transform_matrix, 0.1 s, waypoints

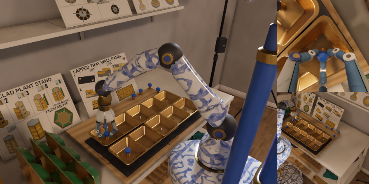R 516 209 80, 0 1 -100, 94 35 1, 24, tips 0 -20 146, 17 10 146, -17 11 146. Base. Camera -183 722 810, 60 -63 -50, -72 -69 1
matrix: -0.351 0.936 0.004 0.516 0.936 0.351 0.009 0.209 0.007 0.007 -1.000 0.080; gripper: 0.024; thumb: 0.000 -0.020 0.146; index: 0.017 0.010 0.146; middle: -0.017 0.011 0.146
base: 0.000 0.000 0.000

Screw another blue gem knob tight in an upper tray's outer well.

matrix: 0.138 0.990 0.008 0.517 0.990 -0.138 0.006 0.209 0.007 0.007 -1.000 0.079; gripper: 0.010; thumb: 0.000 -0.004 0.139; index: -0.001 0.000 0.136; middle: 0.000 -0.003 0.135
base: 0.000 -0.001 0.000
